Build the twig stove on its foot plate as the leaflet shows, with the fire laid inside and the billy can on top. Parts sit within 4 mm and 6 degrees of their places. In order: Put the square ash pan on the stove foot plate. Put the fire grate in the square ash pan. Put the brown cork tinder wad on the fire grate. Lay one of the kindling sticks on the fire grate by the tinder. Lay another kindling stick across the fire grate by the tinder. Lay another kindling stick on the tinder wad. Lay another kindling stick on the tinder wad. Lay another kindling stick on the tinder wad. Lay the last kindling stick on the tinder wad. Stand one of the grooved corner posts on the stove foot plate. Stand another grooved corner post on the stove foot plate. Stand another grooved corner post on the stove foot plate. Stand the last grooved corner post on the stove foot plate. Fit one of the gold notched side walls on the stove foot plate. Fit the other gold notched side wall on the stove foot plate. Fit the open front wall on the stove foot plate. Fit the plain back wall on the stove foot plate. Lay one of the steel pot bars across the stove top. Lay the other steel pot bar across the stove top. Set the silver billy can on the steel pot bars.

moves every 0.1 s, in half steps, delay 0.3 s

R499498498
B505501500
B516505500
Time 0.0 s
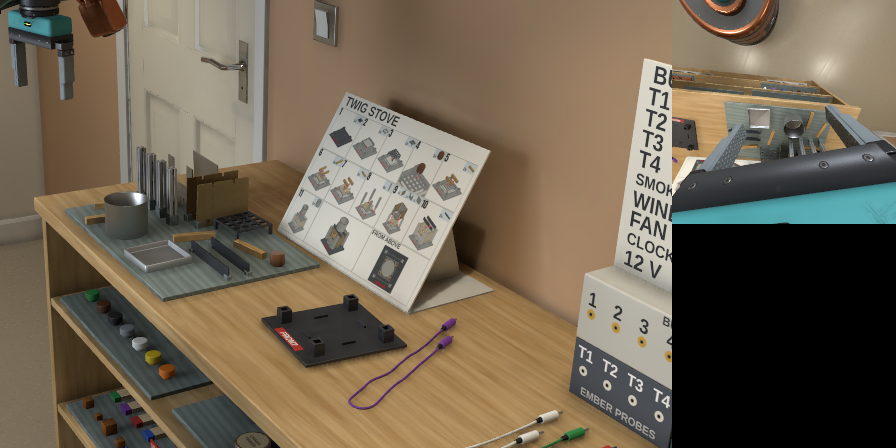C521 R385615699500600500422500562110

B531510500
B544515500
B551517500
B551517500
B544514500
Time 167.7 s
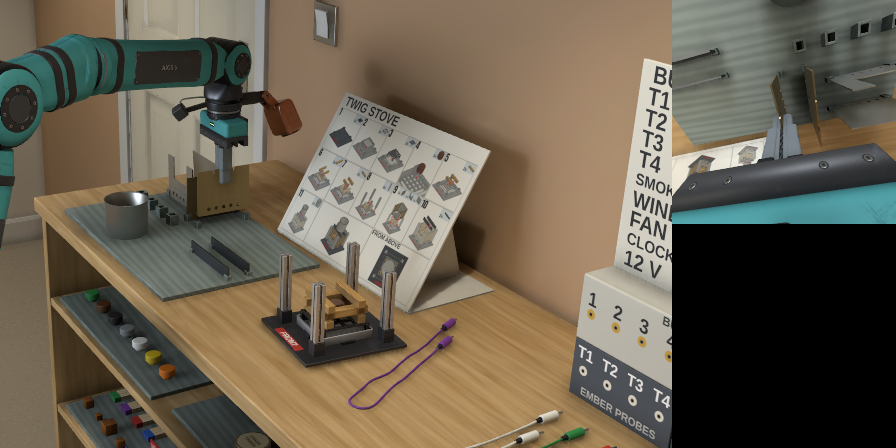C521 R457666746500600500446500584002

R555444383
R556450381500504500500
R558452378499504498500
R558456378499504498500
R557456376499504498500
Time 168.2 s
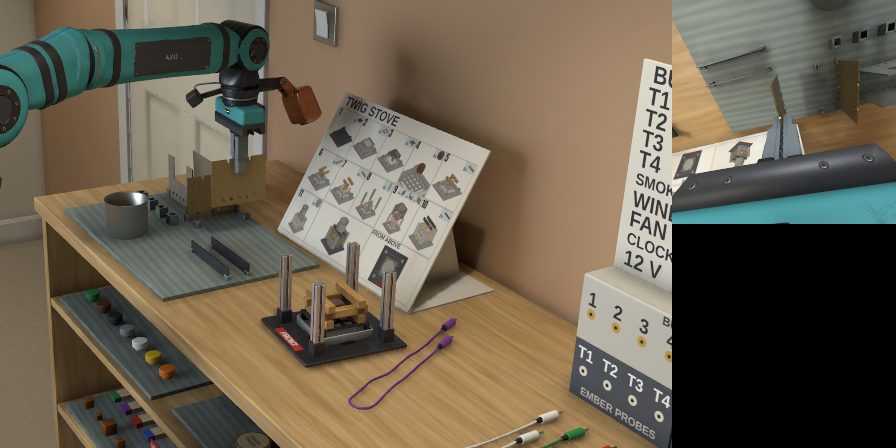C521 R467655725500600501448499585002

R557458376
R559460374498504501500
R559462374498504501500
R559464374498504499500
R559466376499504498500
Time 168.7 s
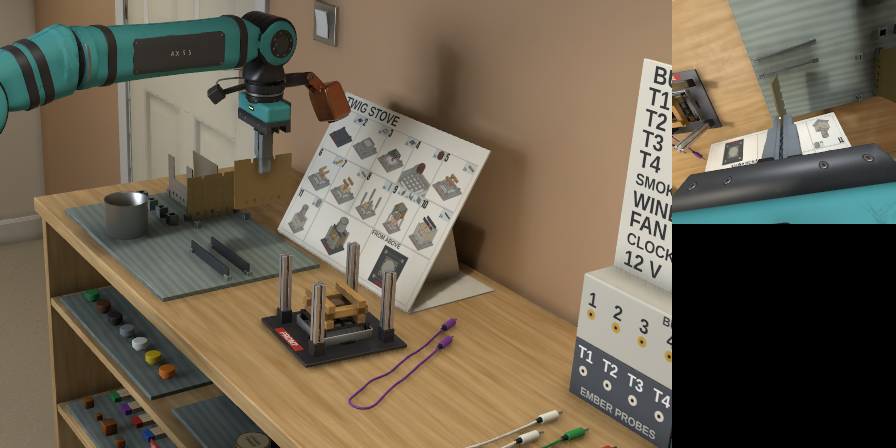C521 R480646700500600501450499587002

R559470374
R559474374498504499500
R557478374498504499500
R553484384498504499500
R548492396
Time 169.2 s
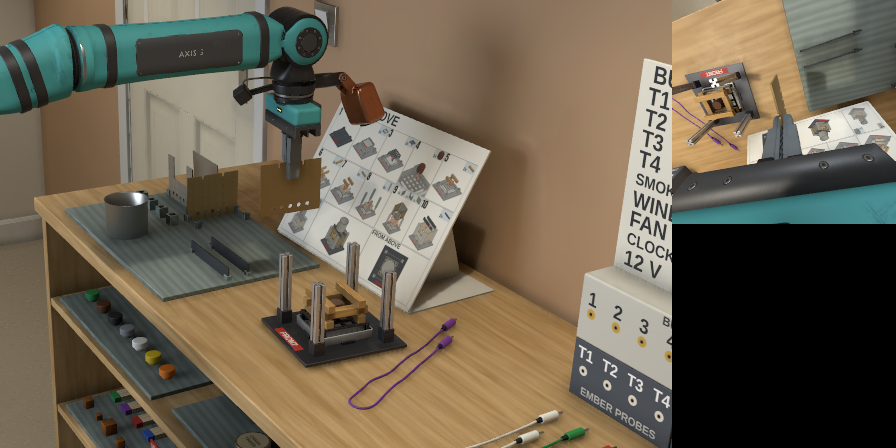C521 R493640673500600501453499588002

R536504420
R526516443500502500500
R512522470
R505524486
R499516496
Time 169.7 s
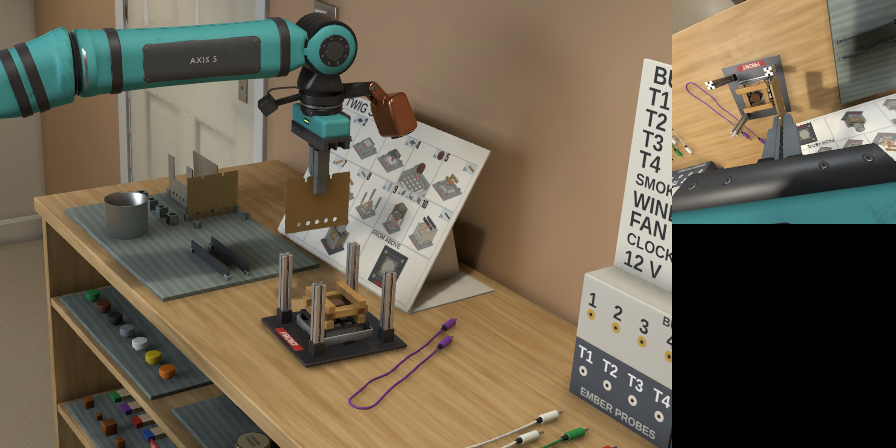C521 R503640653500600501455499589002

hold
hold
hold
hold
hold
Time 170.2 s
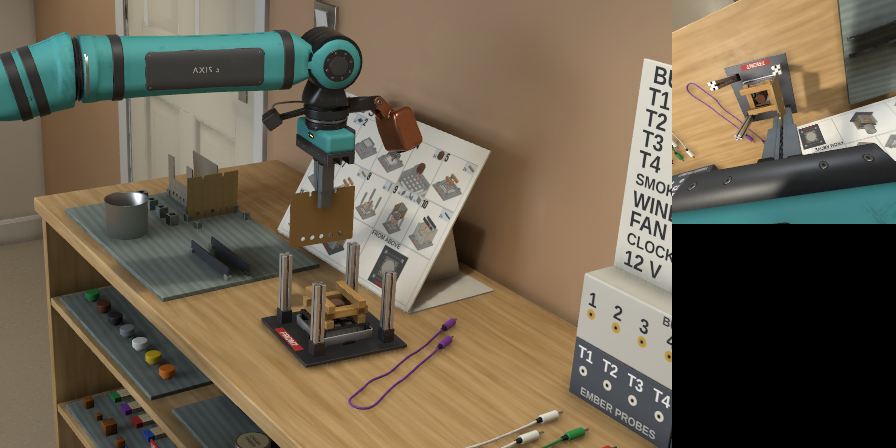C521 R503643652500600501455499589002

R496496501
R494496502
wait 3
R498498501
R498502501
R498506501498500499500
R498510501
R496508501
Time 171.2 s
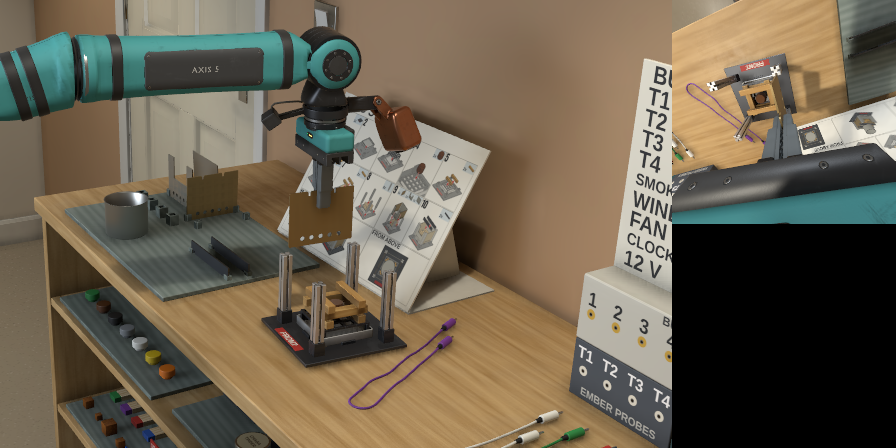C521 R503643652500600501455499589002

R498508499
R498508499
R498510499
R496510501
R496508501
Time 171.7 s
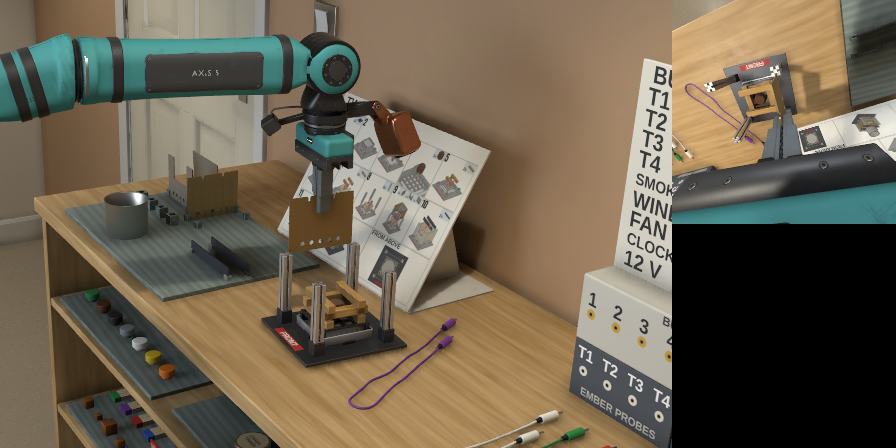C521 R503646652501600500455501589002

hold
R498500499
hold
hold
hold
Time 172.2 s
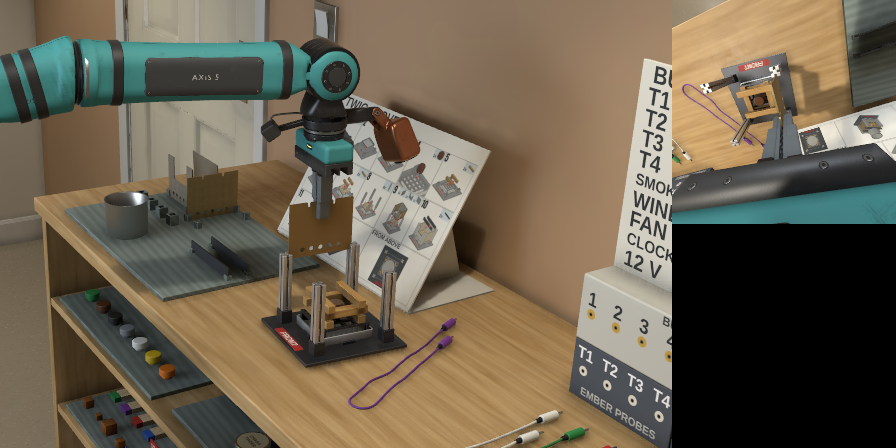C521 R503648652501600500455501589002

R498510499
R498524499
R498542499
R498552501
R496560499
R496562499502502499500
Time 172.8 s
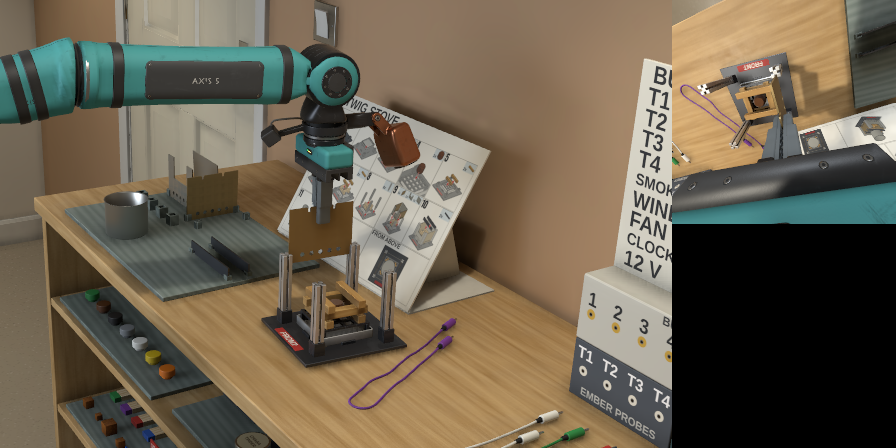C521 R503652652501600500455501589002

R496558499
R498550499
R498538501500500500500
R498528501
R498518501
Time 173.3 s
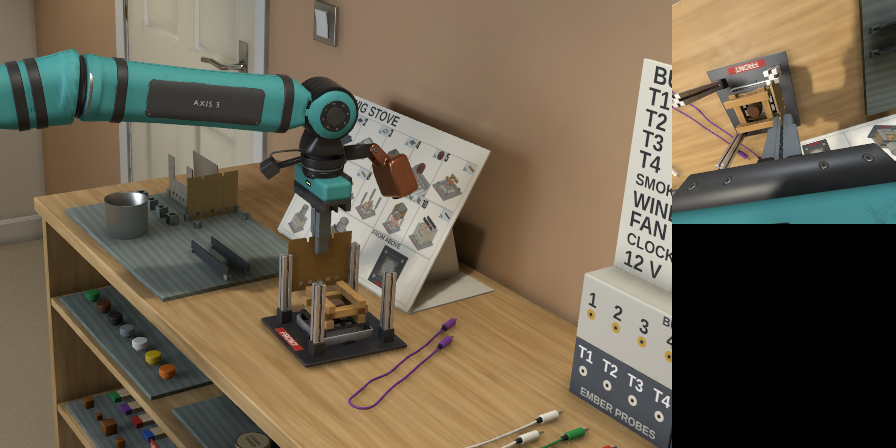C521 R503665652500600500456500590002

R498512501
hold
hold
hold
R498500499500500500514
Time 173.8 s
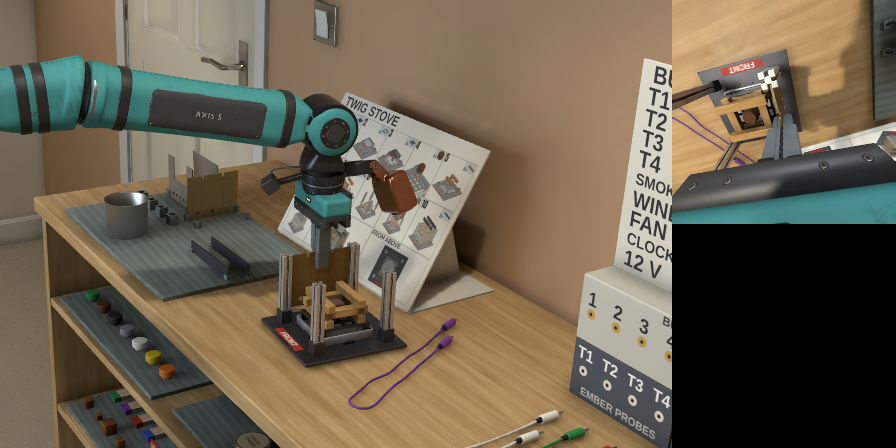C521 R503670652500600500456500590002

hold
hold
hold
hold
hold
R496484501500500500508
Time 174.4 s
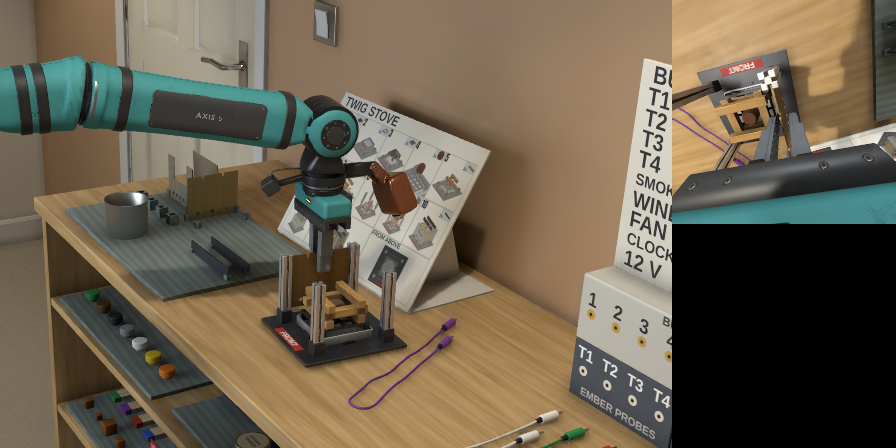C521 R503670652500600500456500590016

R496470501
R496454501
R496446501
R491448513
R483456530
R470464556500498500500
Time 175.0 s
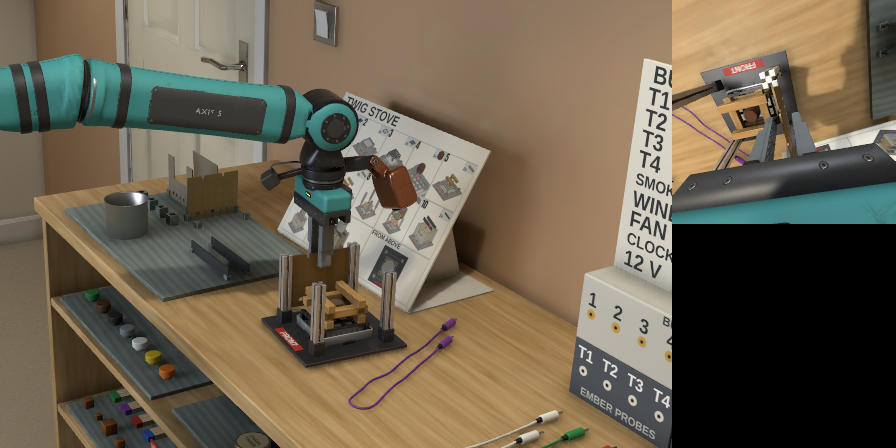C521 R503665652500600500456500590024

R457470578
R447474600500496500500
R442478612
R439484618502496499500
R437488619502496499500
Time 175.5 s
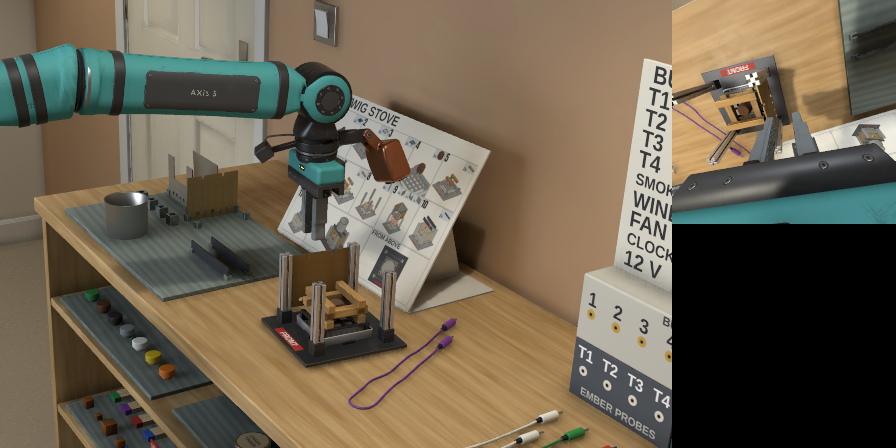C521 R498657662500600500455500589024

R437490619
R438492621500496500500
R438494621
R438498621501496502500
R438500621502496501500
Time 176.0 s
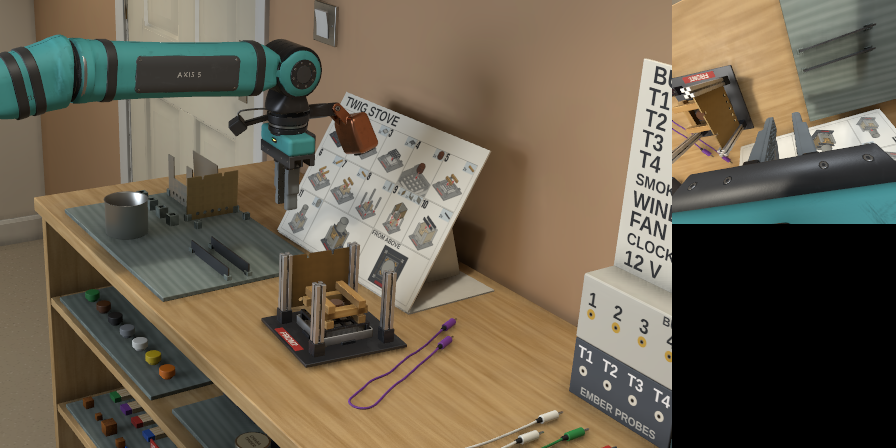C521 R486654686501600500453501588024

R438502621
R438502621502496499500
R438506621
R438506621502496501500
R437508619
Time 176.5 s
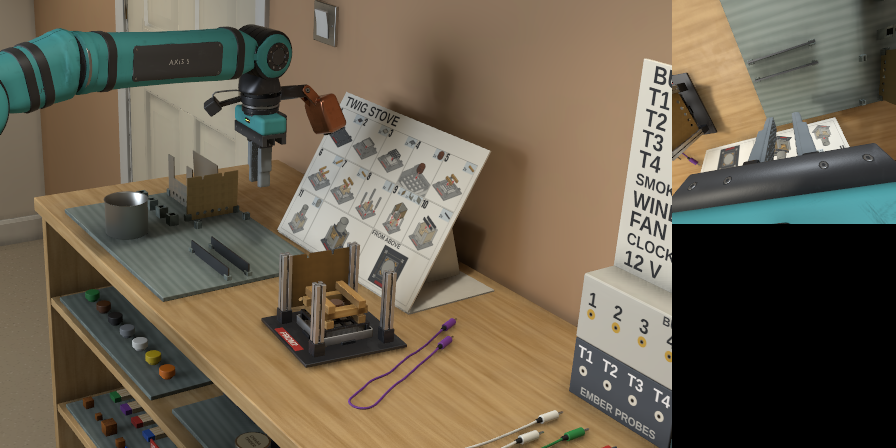C521 R473654712500600500450500587024

R437512619501496502500
R439514618
R442518613500496500500
R446522604
R455524585
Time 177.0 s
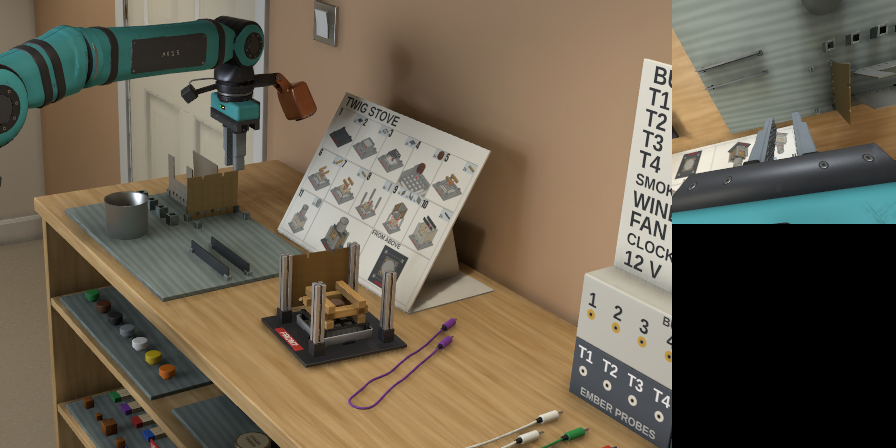C521 R460656737500600500448500585024

R465526568502498501500
R478526541
R487526522
hold
hold
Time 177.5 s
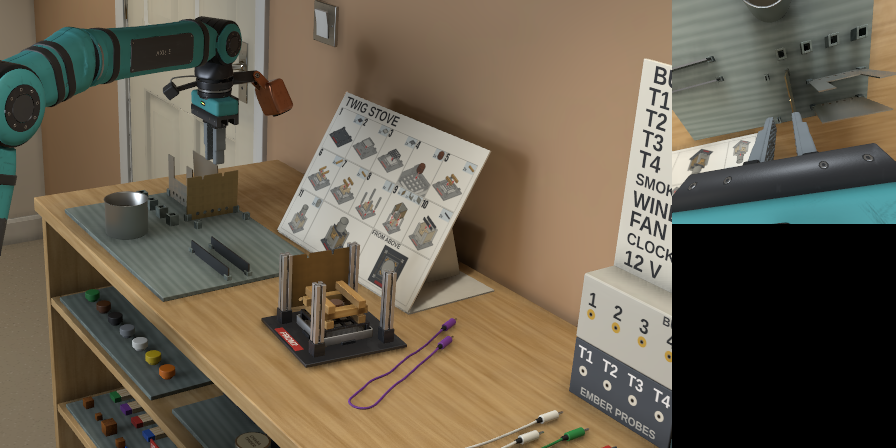C521 R450661756501600499447501585024

R499500498
hold
hold
hold
hold
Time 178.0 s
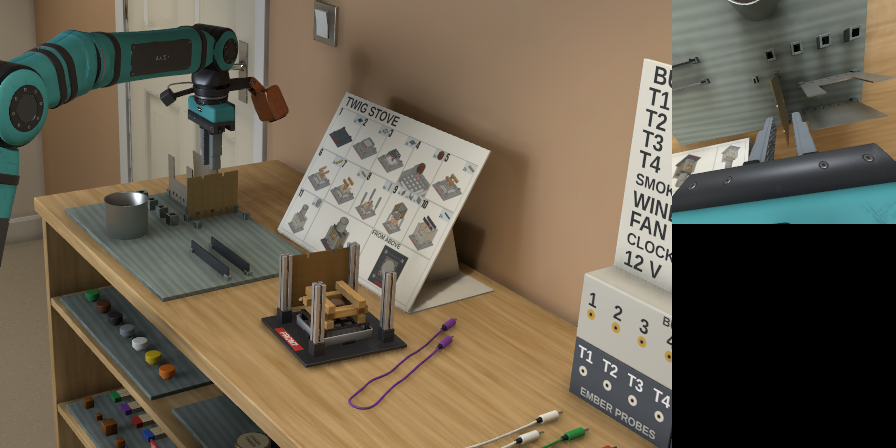C521 R449665759500600500446500584024

R503496495
hold
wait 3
R499508498
R501520498
R501532498
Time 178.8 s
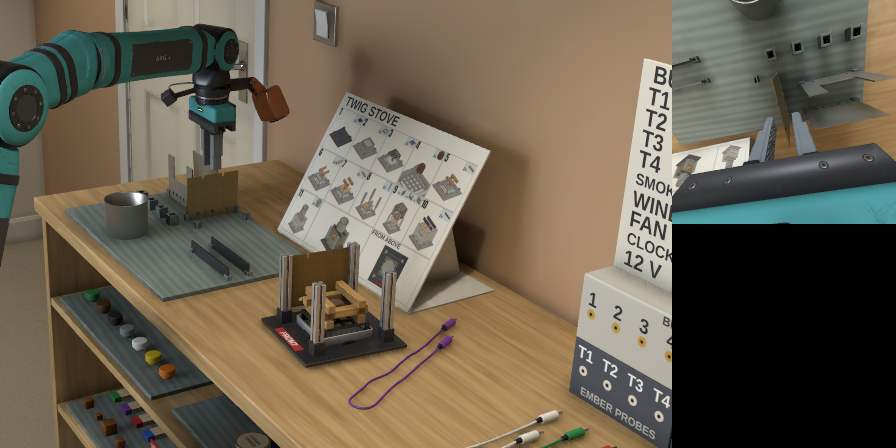C521 R449665758500600500446500584024

R501538498
R499536498
R499530498
R499522498
R499516498
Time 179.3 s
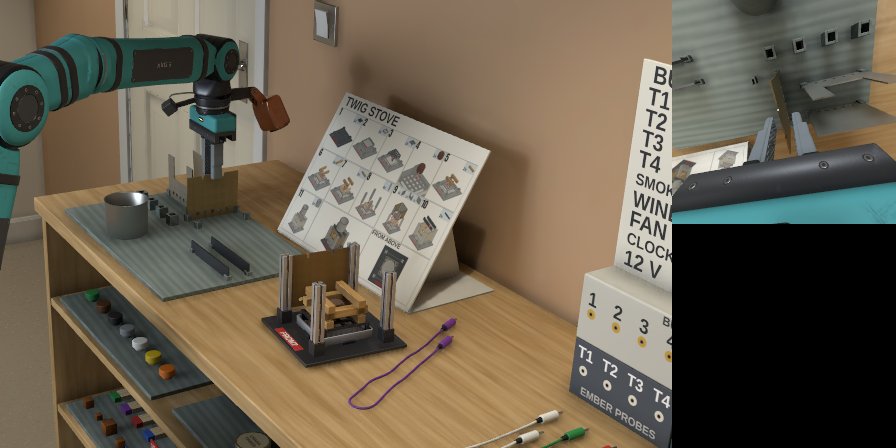C521 R449670758500600500446500584024

R499508498
hold
hold
R499496498499500498476
hold
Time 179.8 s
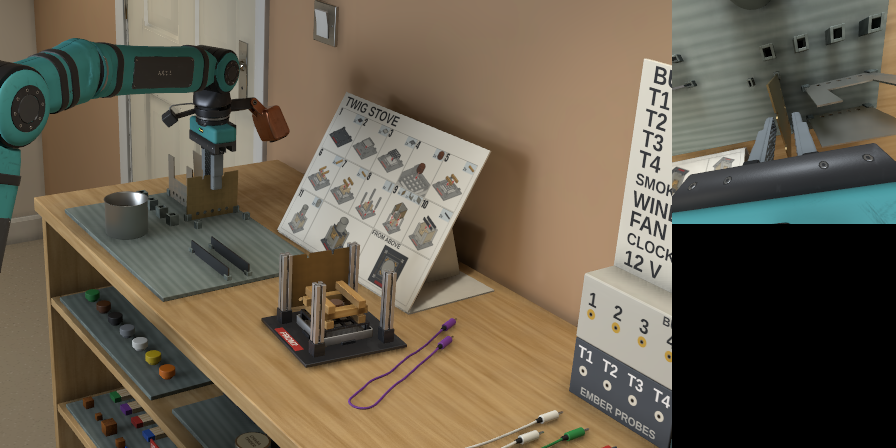C521 R449675758500600500446500584024

hold
hold
hold
hold
R499490498
R499480498
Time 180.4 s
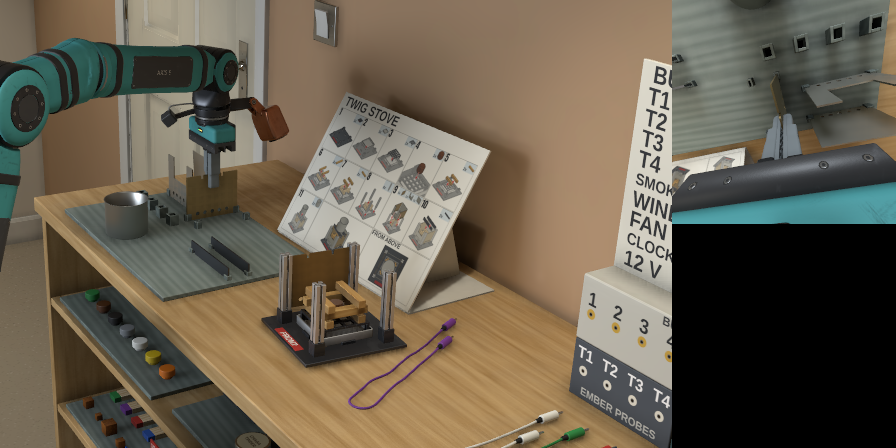C521 R449675758501600500446500584002

R499466496
R502458493
R507456481
R517454464
R529454440500502500500
R540452419
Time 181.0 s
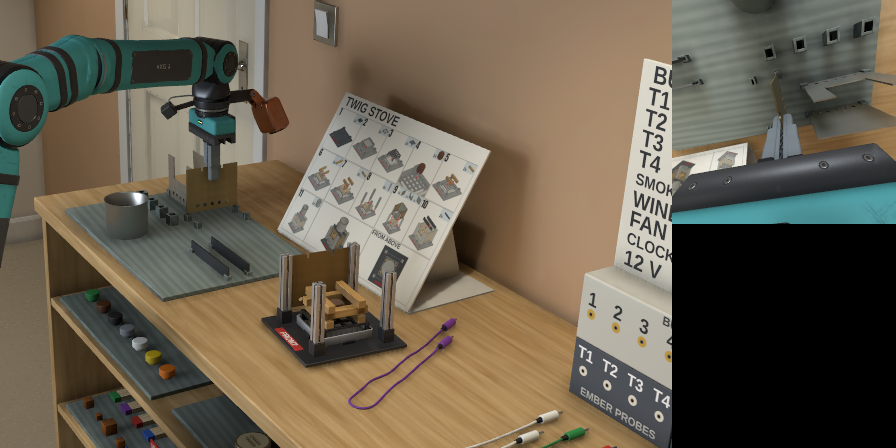C521 R450669758501600500446500584002

R547454400500502500500
R554454388500502500500
R556458381500502500500
R556460381500504500500
R556462381
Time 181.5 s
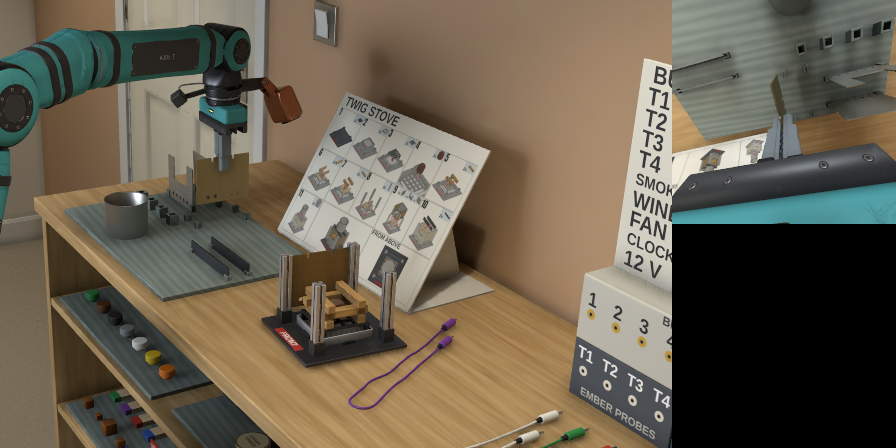C521 R458660741500600500447500585002

R556464381
R558466378498502499500
R558466378
R558468378499504498500
R558468378
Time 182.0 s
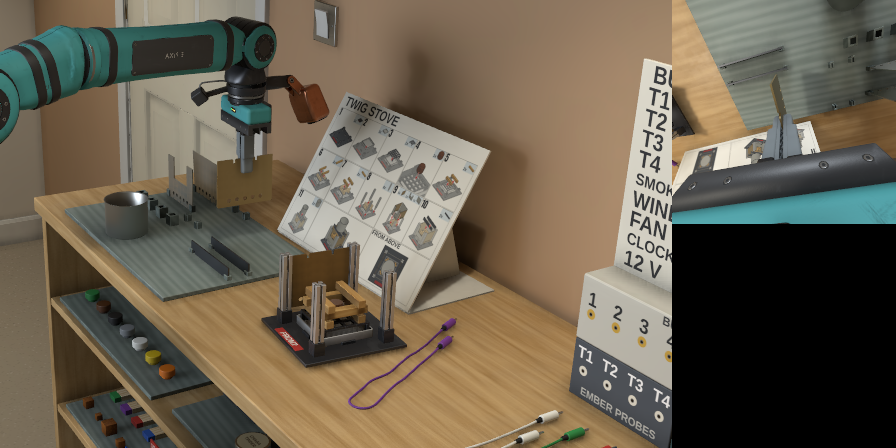C521 R471652716500600501449499586002

R558470380
R558470378498502501500
R558472378498502501500
R558474378498504501500
R558474378
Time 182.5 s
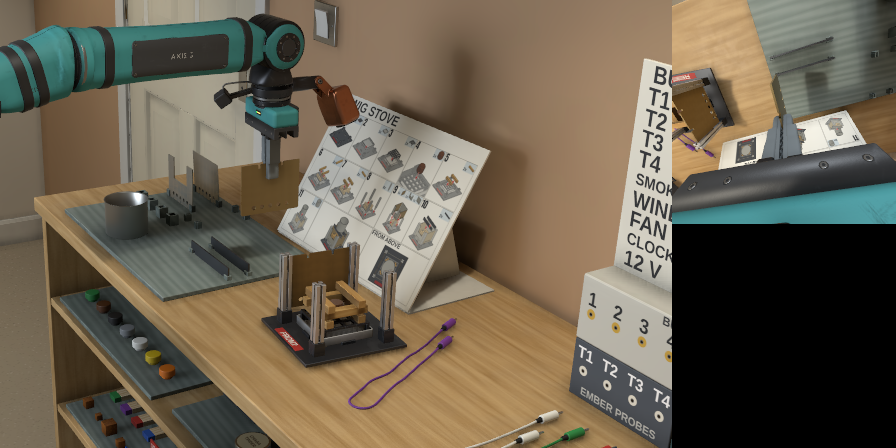C521 R483646691500600501450499587002

R558476378
R558476378498502499500
R558478378
R558480378499504498500
R560482378
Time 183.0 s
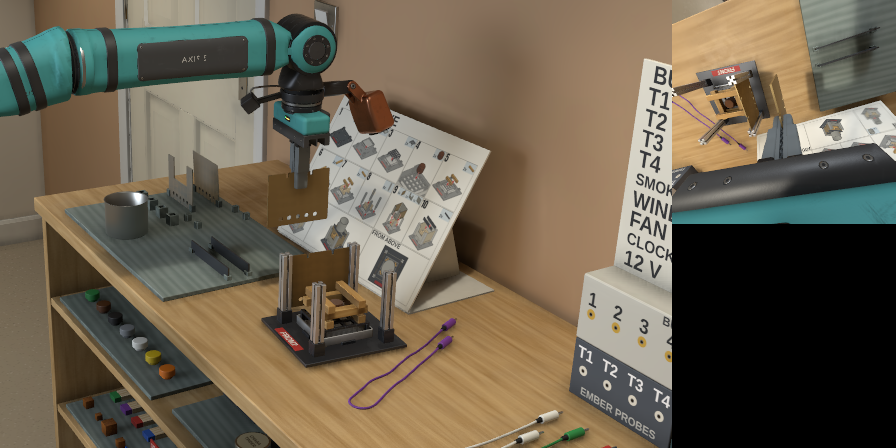C521 R496642666500600501452499588002

R560484378
R558488378498502499500
R552492388
R546500402498502499500
R534510426498502501500
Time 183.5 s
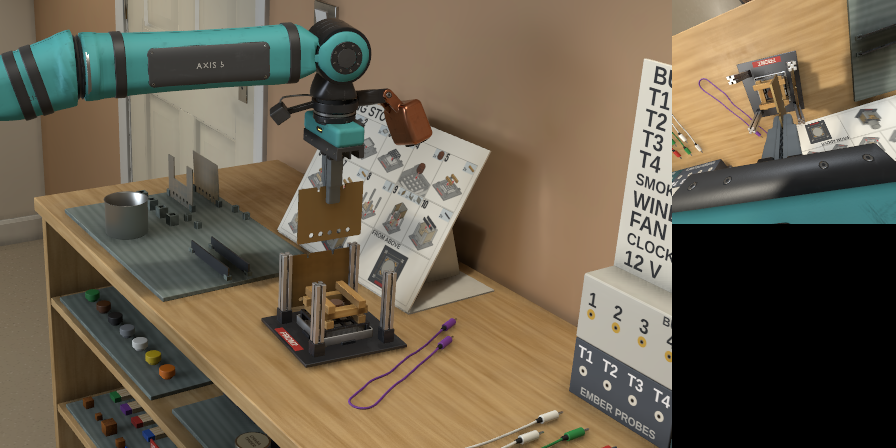C521 R509638640500600501454499589002

R524516450
R512520474
R503522489
R499516496
hold
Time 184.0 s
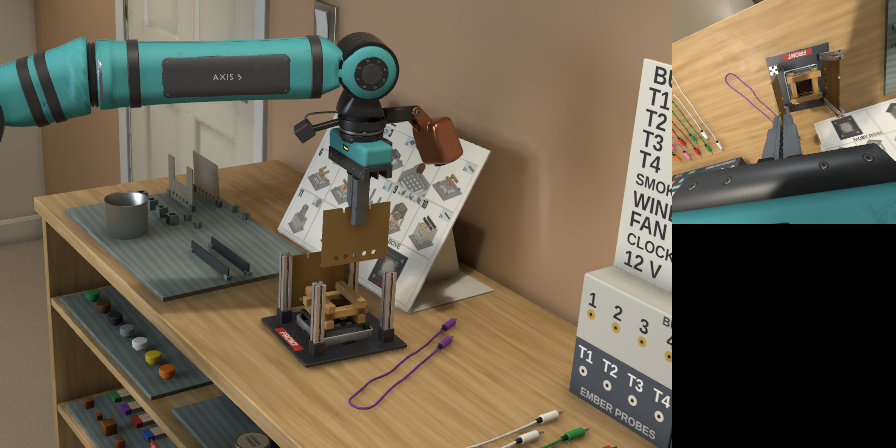C521 R517641625500600500455500589002

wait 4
R496496501
R494496502
hold
hold
hold
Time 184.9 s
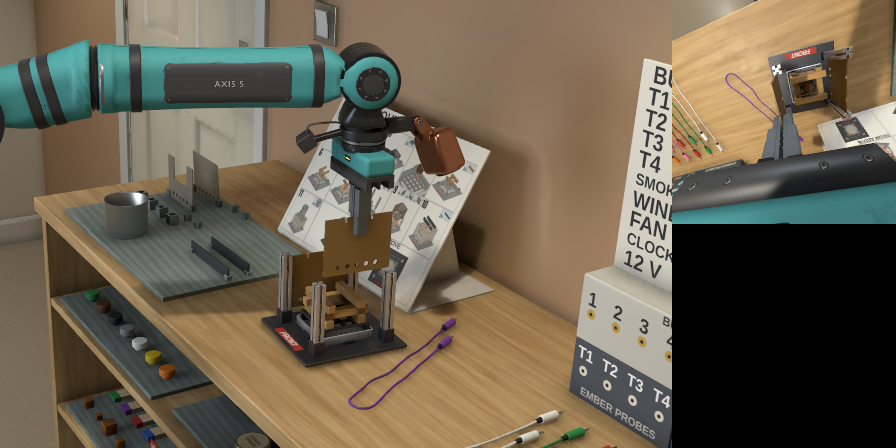C521 R517643625500600500455500589002

hold
R496502501
R496506501501500498500
R496510501
R496508499
R498508499
R498508499
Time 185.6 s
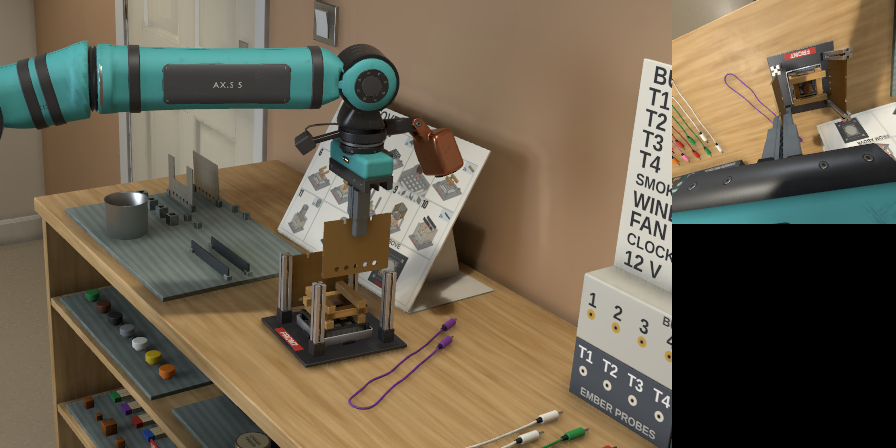C521 R517644625501600500455500589002

R498510501
R496510501
R496508501
hold
hold
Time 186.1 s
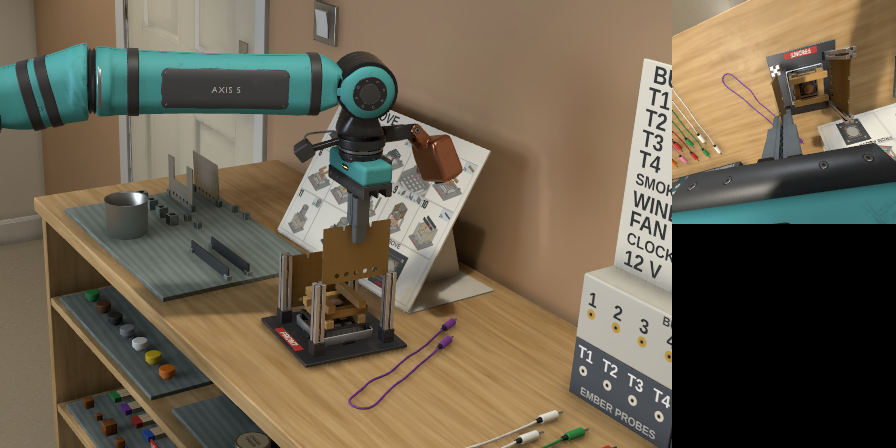C521 R517647625501600500455500589002

hold
R498510499
R498524499500502500500
R498542499
R498554499
R498560499
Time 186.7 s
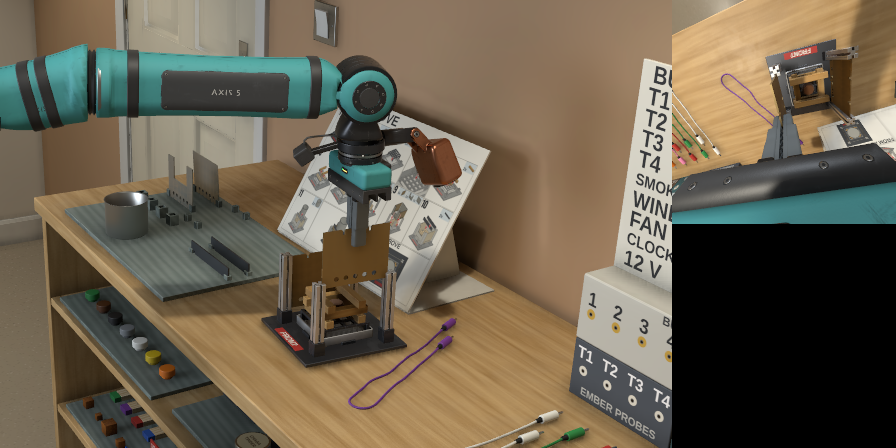C521 R516649625501600500455500589002

R498562499500500500500
R498558499
R498550499
R498538499
R498528501500500500500
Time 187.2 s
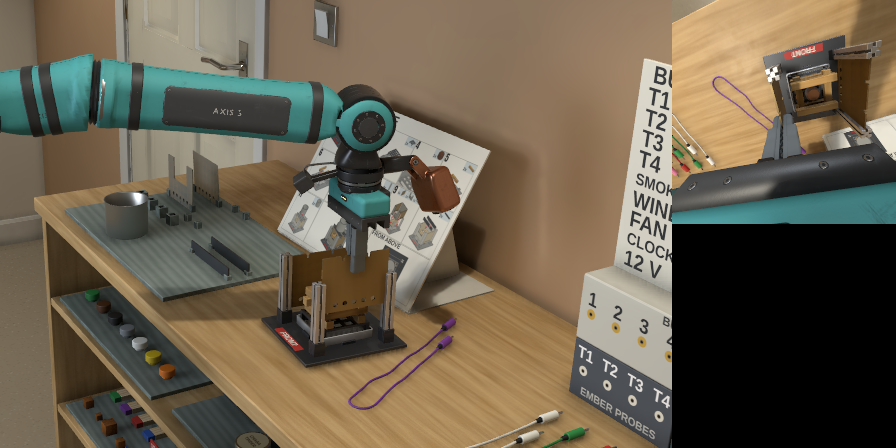C521 R517661625501600500456500590002

R498518501
R498512501
hold
hold
hold
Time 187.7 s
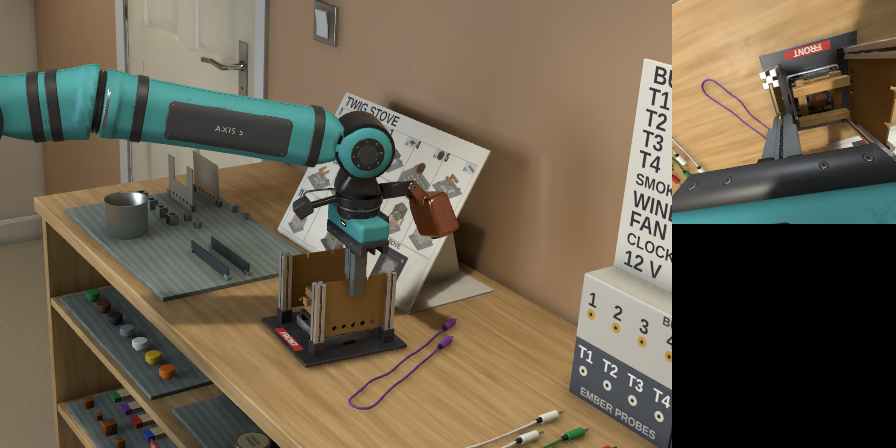C521 R517669625500600500456500590002

R498500499500500500514
hold
hold
hold
hold
hold
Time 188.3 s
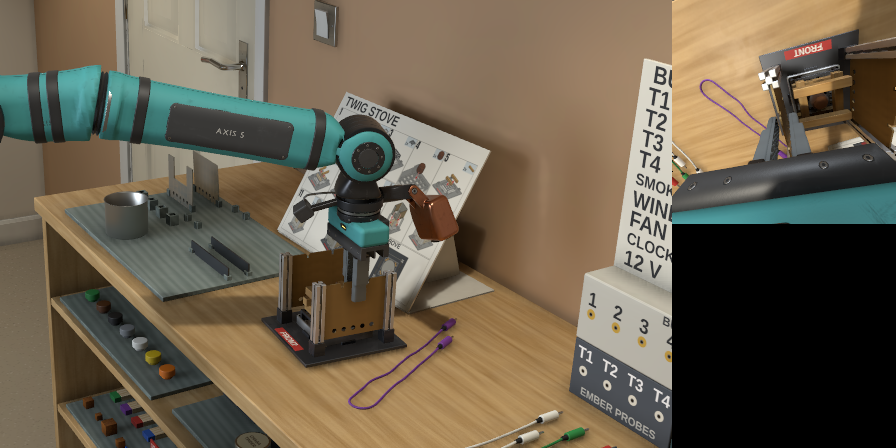C521 R517670625500600500456500590016

hold
R498484501500500500506
R496470501
R496454501
R495448504
R490452515500504500500
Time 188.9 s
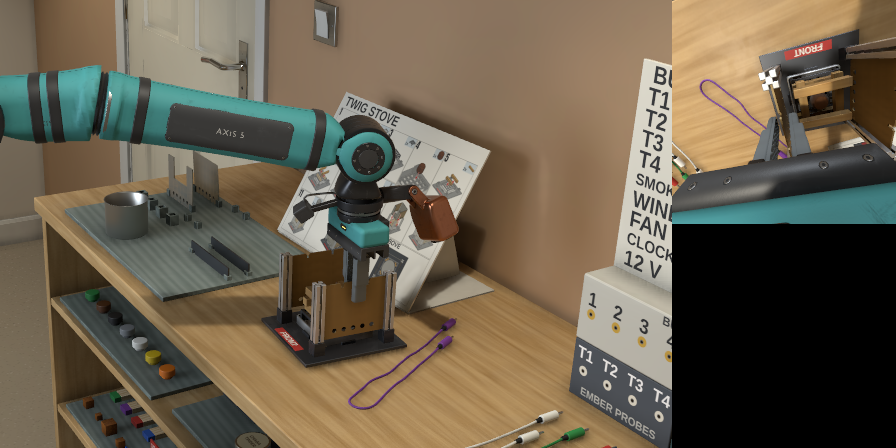C521 R517669625500600500456500590022

R480458532500510500500
R464468558500516500500
R452472582500522500500
R441476601500528500500
R434480614500532500500
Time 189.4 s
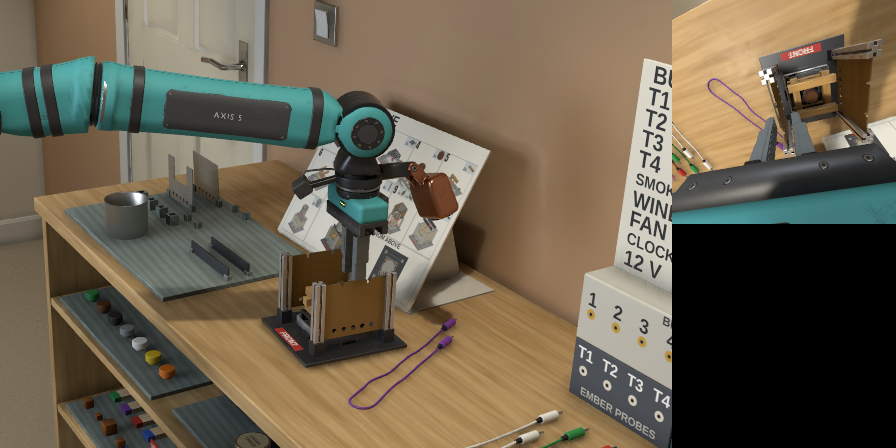C521 R515660628500600500459500591022

R431484619502534499500
R428486622502534499500
R428490622502534499500
R430492623500534500500
R430494623500534500500
